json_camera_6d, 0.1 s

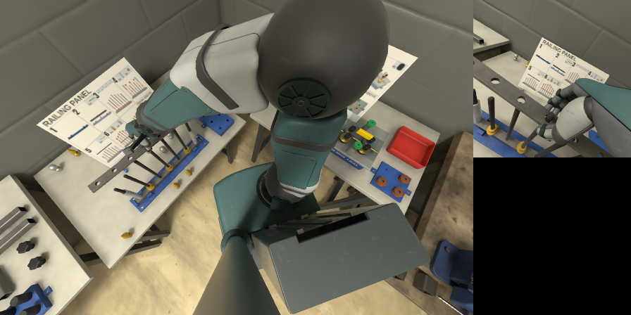R -313 -39 591, -14 55 83, -76 -59 26, 24, tips 17 26 124, 24 66 125, 7 66 125. Base. Camera 814, 0 -36 -93
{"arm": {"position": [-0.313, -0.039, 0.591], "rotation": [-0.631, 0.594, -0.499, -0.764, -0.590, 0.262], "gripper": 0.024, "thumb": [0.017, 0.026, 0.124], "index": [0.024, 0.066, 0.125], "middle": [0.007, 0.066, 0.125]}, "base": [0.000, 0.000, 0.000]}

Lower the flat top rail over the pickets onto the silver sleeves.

{"arm": {"position": [-0.314, -0.036, 0.599], "rotation": [-0.626, 0.597, -0.501, -0.766, -0.590, 0.255], "gripper": 0.009, "thumb": [0.019, 0.049, 0.117], "index": [0.022, 0.052, 0.121], "middle": [0.005, 0.057, 0.121]}, "base": [0.000, 0.000, 0.000]}
